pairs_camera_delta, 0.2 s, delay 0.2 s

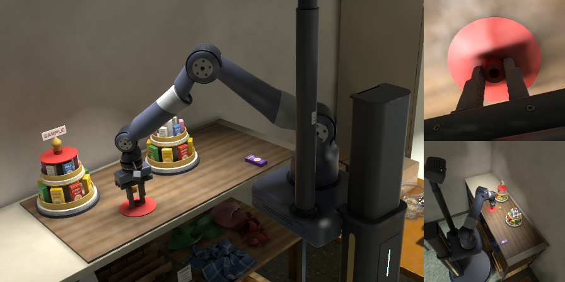R -240 195 1668, 6 91 42, -81 29 -50, 27. Base. Camera 890, -6 -91 -42

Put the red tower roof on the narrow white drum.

position x=-1 y=-47 z=+0 rotation rx=-0.1 ry=-1.9 rz=-1.0 grip=-5 | base forward=+0 left=+0 turn_left=+0.0
